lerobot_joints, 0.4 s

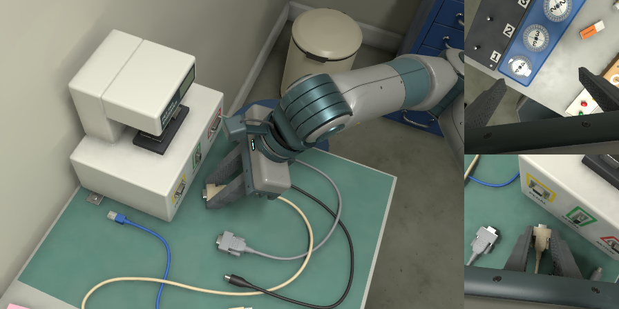R joints 118 117 -97 132 -103 88 -153, 353 -620 18, 45 -16 -88, -23 -97 5, 31. L joints 113 3 -93 64 -69 98 -118, 653 -51 163, 0 0 -100, 0 -100 0, 128. Torso joints 487. Camera 478 -270 707, -21 -50 -84, -95 32 5
{"right_j1.pos": 117.5, "right_j2.pos": 116.8, "right_j3.pos": -96.9, "right_j4.pos": 132.2, "right_j5.pos": -103.3, "right_j6.pos": 87.9, "right_j7.pos": -153.3, "right_grip.pos": 24, "left_j1.pos": 112.6, "left_j2.pos": 3.0, "left_j3.pos": -93.4, "left_j4.pos": 64.2, "left_j5.pos": -68.7, "left_j6.pos": 97.8, "left_j7.pos": -118.0, "left_grip.pos": 100, "t1.pos": 487.4}

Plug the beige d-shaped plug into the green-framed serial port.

{"right_j1.pos": 118.9, "right_j2.pos": 116.2, "right_j3.pos": -95.5, "right_j4.pos": 131.6, "right_j5.pos": -101.4, "right_j6.pos": 90.1, "right_j7.pos": -153.5, "right_grip.pos": 16, "left_j1.pos": 112.6, "left_j2.pos": 3.1, "left_j3.pos": -93.4, "left_j4.pos": 64.3, "left_j5.pos": -68.7, "left_j6.pos": 97.7, "left_j7.pos": -118.0, "left_grip.pos": 100, "t1.pos": 487.9}
